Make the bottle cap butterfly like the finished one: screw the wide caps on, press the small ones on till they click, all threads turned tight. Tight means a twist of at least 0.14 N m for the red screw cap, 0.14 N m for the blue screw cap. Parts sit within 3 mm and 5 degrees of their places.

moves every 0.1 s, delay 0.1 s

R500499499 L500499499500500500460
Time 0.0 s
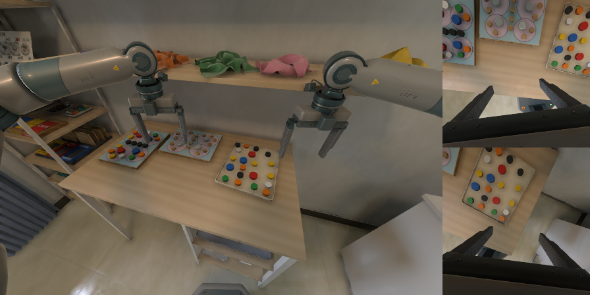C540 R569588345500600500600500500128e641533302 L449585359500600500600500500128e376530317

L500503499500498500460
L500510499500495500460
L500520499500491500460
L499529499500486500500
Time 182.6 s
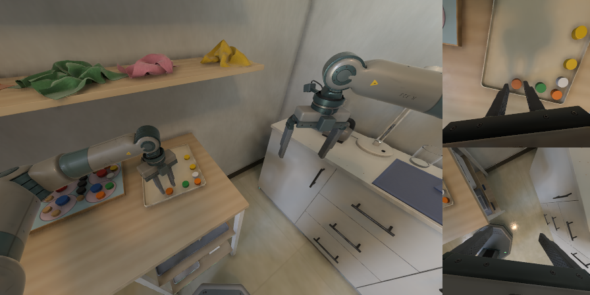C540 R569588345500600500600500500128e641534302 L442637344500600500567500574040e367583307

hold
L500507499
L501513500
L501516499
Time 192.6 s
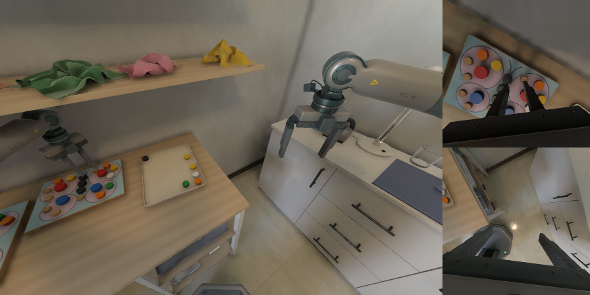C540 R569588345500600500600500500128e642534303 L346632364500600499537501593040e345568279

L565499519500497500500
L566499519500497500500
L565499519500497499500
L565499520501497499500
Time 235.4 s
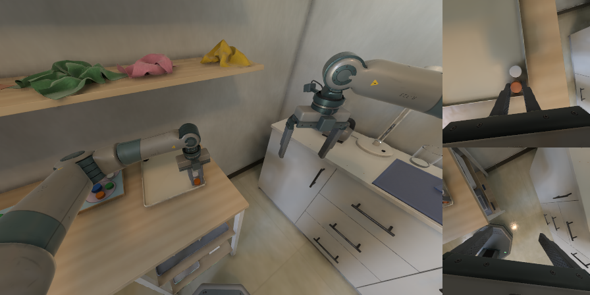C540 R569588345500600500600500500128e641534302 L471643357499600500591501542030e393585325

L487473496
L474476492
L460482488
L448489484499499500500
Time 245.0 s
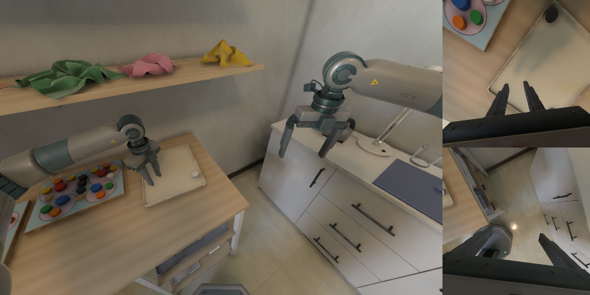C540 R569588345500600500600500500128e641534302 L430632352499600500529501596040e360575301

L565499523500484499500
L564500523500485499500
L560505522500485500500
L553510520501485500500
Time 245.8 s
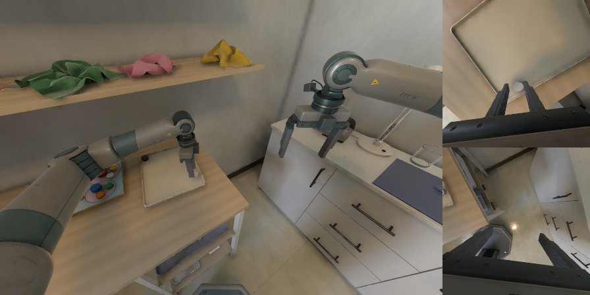C540 R569588345500600500600500500128e641534302 L466636366499600499496501600040e392581326

L504501501501499499500
hold
hold
hold
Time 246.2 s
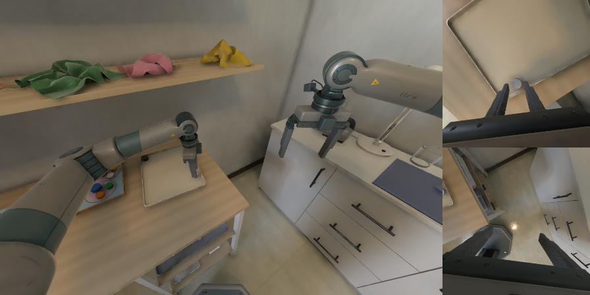C540 R569588345500600500600500500128e641534302 L468637367500600500494500600040e394582327

hold
hold
L498499498
hold
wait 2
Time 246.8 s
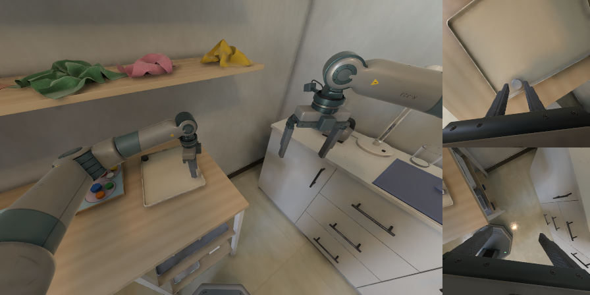C540 R569588345500600500600500500128e641534302 L468637367500600500494500600040e394582327

hold
L499507500500498500500
L499513500500497500500
L500516500500497500500
L500513500
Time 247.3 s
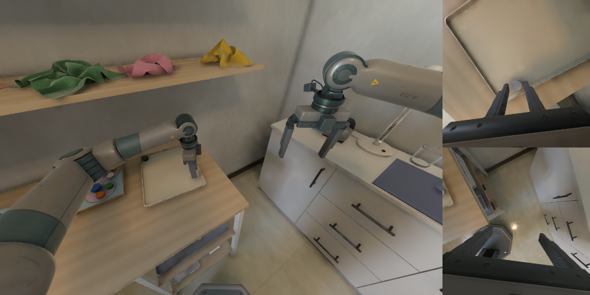C540 R569588345500600500600500500128e641534302 L467640367500600500492500600040e394583326

L500508500
hold
L499501499
hold
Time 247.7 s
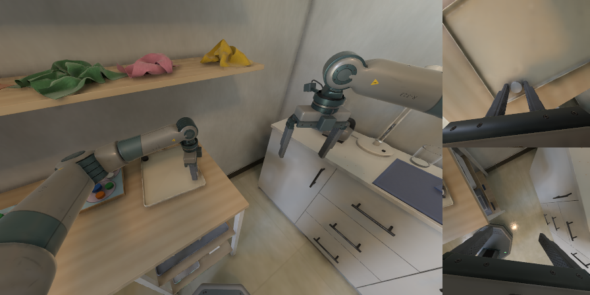C540 R569588345500600500600500500128e641534302 L468643367500600500491500600040e394585326

L499499499500500500460
hold
hold
L500499499
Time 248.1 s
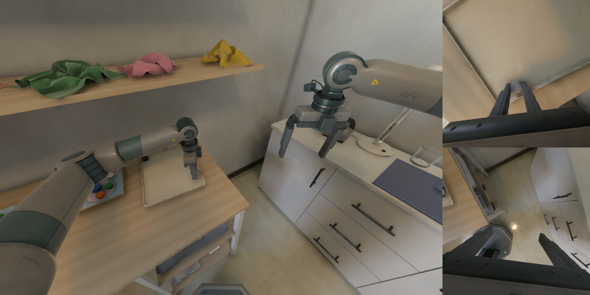C540 R569588345500600500600500500128e641534302 L467643367500600500491500600031e394585326

L500494499
L500484499
L495476498500498500500
L487473496500495500500e490483500
L475477493500491500500e477478494
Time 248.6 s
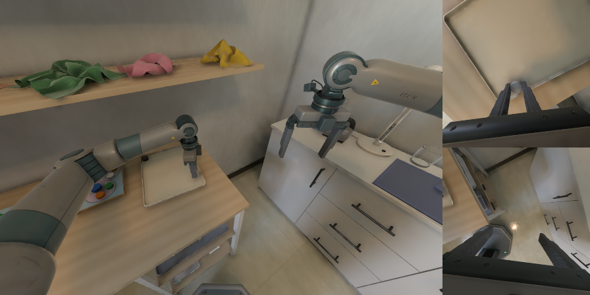C540 R569588345500600500600500500128e641534302 L467639367500600500491500600031e394583326

L462482490500487500500e466478487
L450488488500484500500
L442494486499483500500
L438498485499483500500
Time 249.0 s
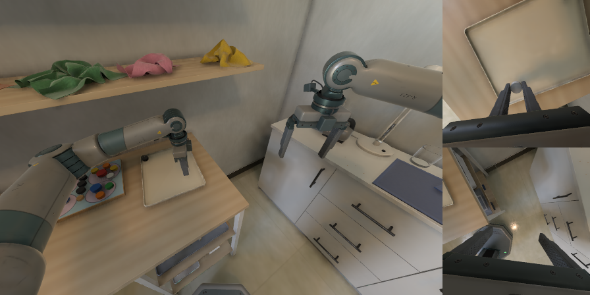C540 R569588345500600500600500500128e641534302 L456632365500600500477500597031e383576322

L436499485499483500500
L436499485500483500500
L436499485500483500500
L436500484500483500500
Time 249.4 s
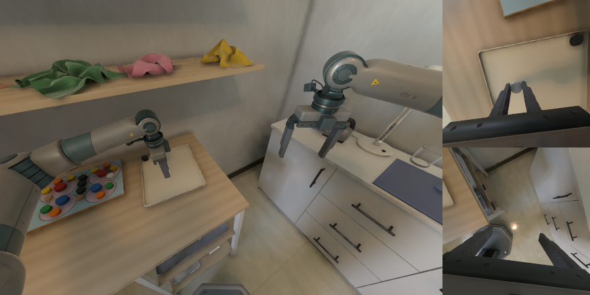C540 R569588345500600500600500500128e641534302 L435632360500600500458500591031e367575309

L436499485500483500500
L436499484500483501500
L436499485500483501500
L437499485500483501500
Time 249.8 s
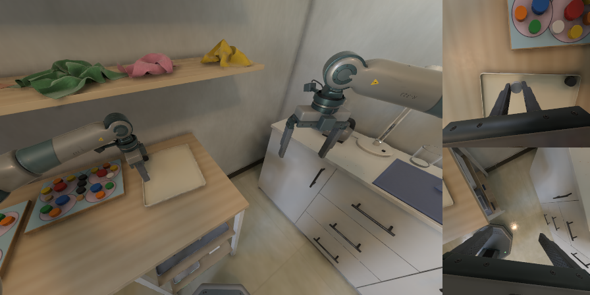C540 R569588345500600500600500500128e641534302 L413632355501600500440501580031e353572294

L437499485500483501500
L437499484500484500500
L436499485500484500500
L436499484500483500500
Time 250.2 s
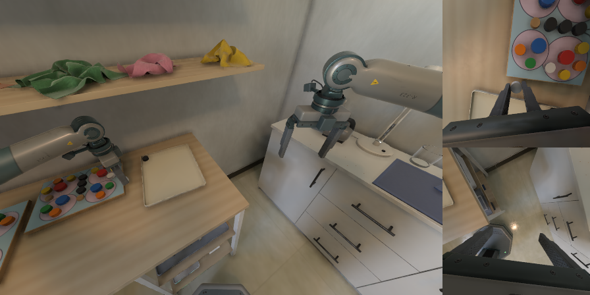C540 R569588345500600500600500500128e641534303 L391632349500600500425500566031e344568278

L437499485500483500500
L437499485500483501500
L437499485500483501500
L437498485500483501500
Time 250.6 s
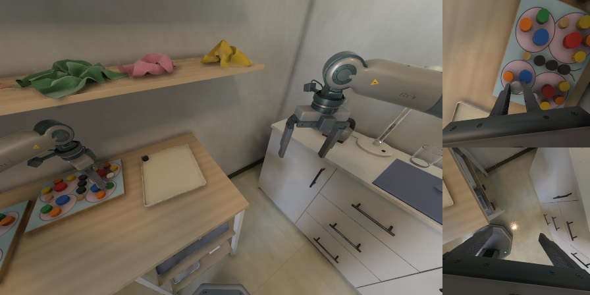C540 R569588345500600500600500500128e641534303 L369632344501600499413501550031e339564265

L437498484500483501500
L437499484500483501500
L437499485501483500500
L439499485501483500500
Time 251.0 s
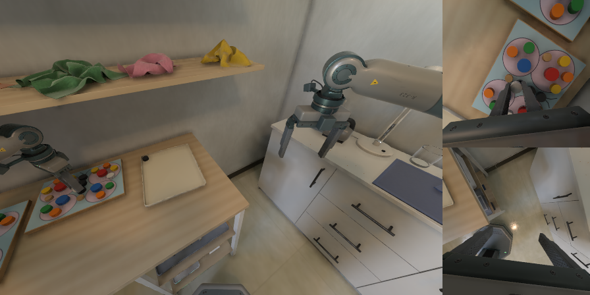C540 R569588346500600500600500500128e642534303 L347632339501600499405501531031e336560255

L444498486500483501500
L454499488500485501500
L465501491500488501500
L476503494500491501500
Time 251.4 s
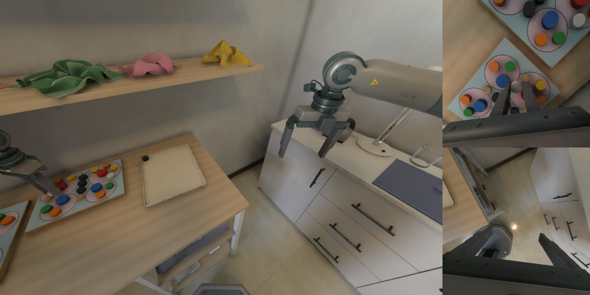C540 R569588346500600500600500500128e642534303 L327632334501600500401501511031e335558250

L486503496
hold
L499500499
hold
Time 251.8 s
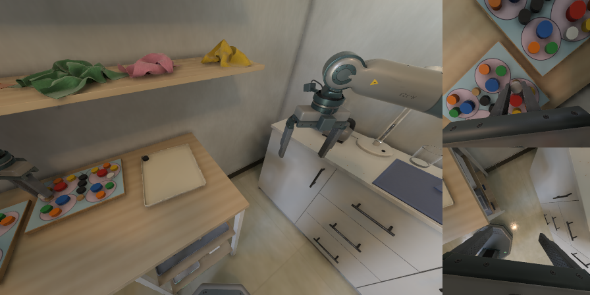C540 R569588346500600500600500500128e642534303 L320633333501600500400501503031e335558249

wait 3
L502498500
hold
hold
L502498499
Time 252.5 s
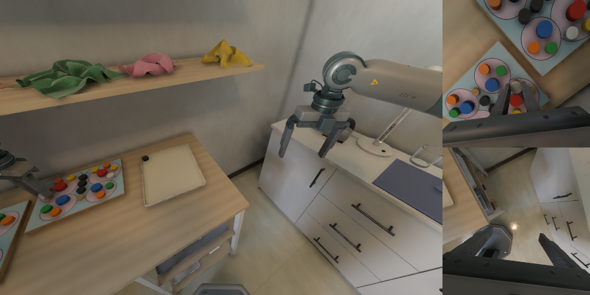C540 R569588346500600500600500500128e642534303 L320634333500600500400500504031e335558250

hold
hold
L500500497
L500503496
L500507496
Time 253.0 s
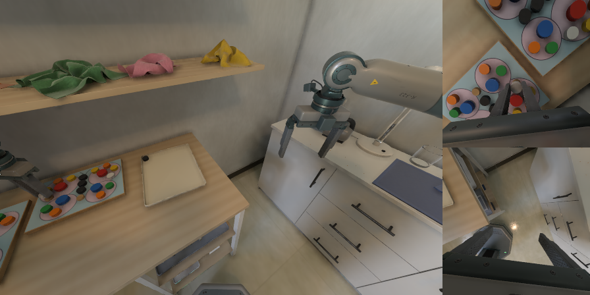C540 R569588346500600500600500500128e642534303 L320634333500600500400500504031e335558249

L501510497
L501509499
L501506499
L501503499
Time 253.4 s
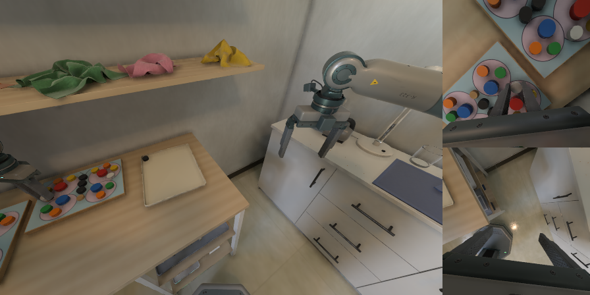C540 R569588346500600500600500500128e642534303 L320637332500600500400500504031e335558249

L501501499500500500510
L501500499500500500505
hold
hold
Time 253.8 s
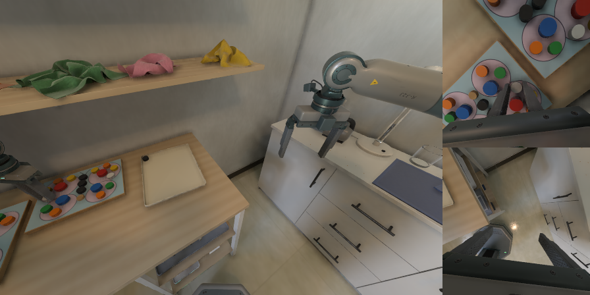C540 R569588346500600500600500500128e642534303 L320638332500600500400500504036e335558249

L501497499
L501492499
L501487499
L501488501
L501493502
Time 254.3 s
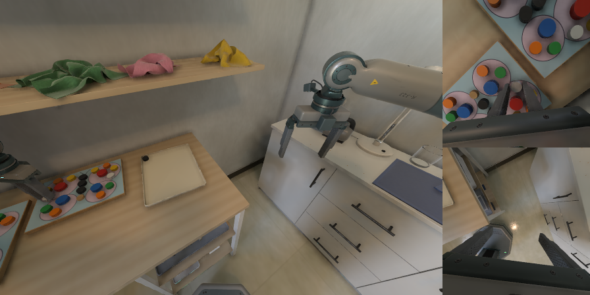C540 R569588346500600500600500500128e642534303 L320636332500600500400500504036e335558249

hold
hold
hold
L501498499500500500478
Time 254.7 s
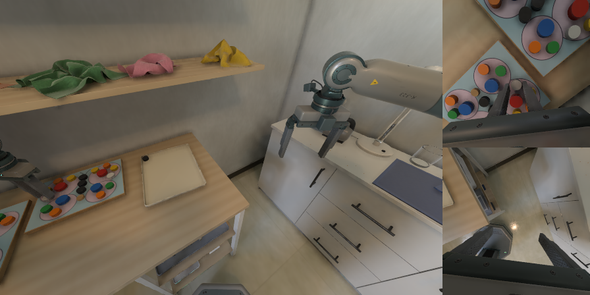C540 R569588346500600500600500500128e642534303 L320635333500600500400500504036e335558250

hold
hold
hold
hold
L501501499
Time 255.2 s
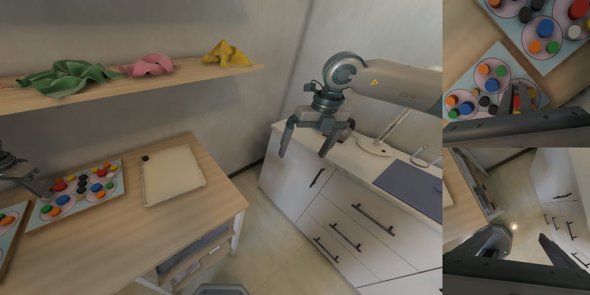C540 R569588346500600500600500500128e642534303 L320635333501600500400501504014e335558250

L501505499
L501513499
L501518499
L500515499
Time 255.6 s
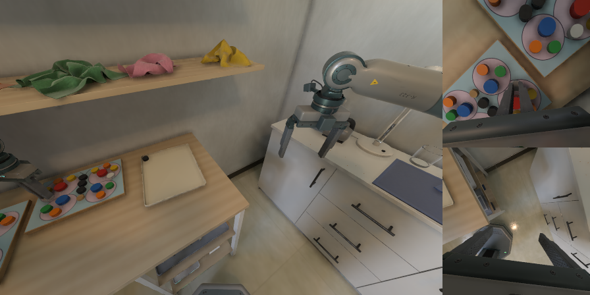C540 R569588346500600500600500500128e642534303 L320637333501600500400501504014e335559250

hold
hold
hold
L501514499
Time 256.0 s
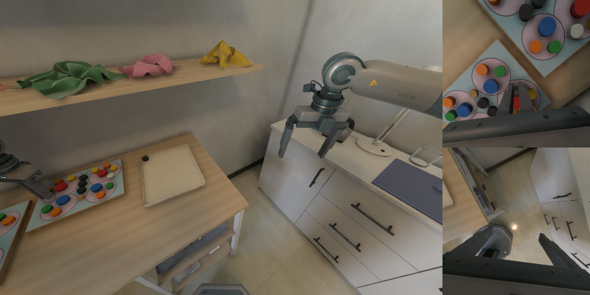C540 R569588346500600500600500500128e640534304 L319637334500600501400500503014e334559251

L501513499
L501504499
L502495500
L507486505500504500500
L516480511500508500500
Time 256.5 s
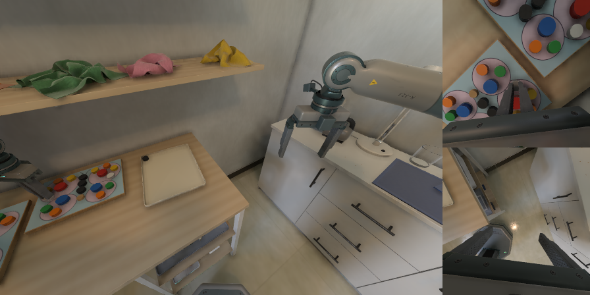C540 R569588346500600500600500500128e641534303 L320636333500600499400500504014e335559250

L527482519500513500500
L537489527500517500522
L545496535500519500500e508509533
L549499539500520500500e511511540
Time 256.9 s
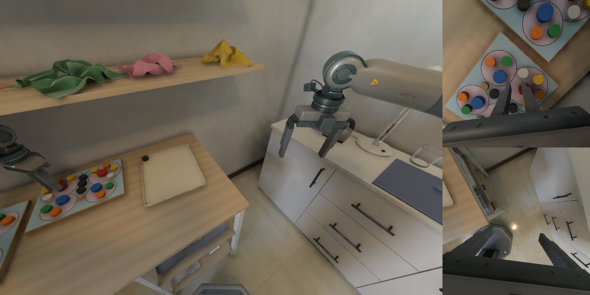C540 R569588346500600500600500500128e641534303 L329632341500600500402500520036e336560255

L551499541500520500500
L553499541500520500500
L553499541500520500500
L553498541501520500500
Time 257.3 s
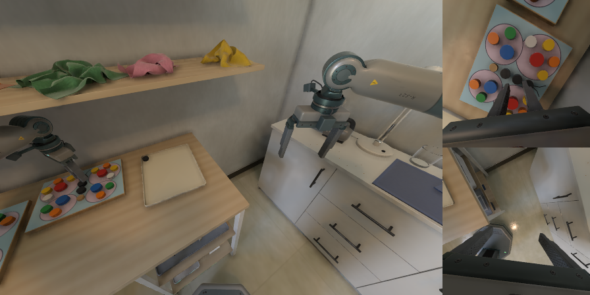C540 R569588346500600500600500500128e642534303 L347632355500600499409500543036e340565268

L553498541501520500500
L553499541501520500500
L553499541500520500500
L553499541500520500500
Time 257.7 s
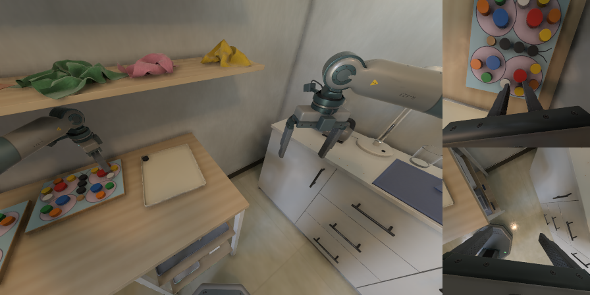C540 R569588345500600500600500500128e641534303 L365632370500600500422500563036e347569284

L552498541500520500500
L552499540500519500500
L548504538501519500500
L544510534501519500500
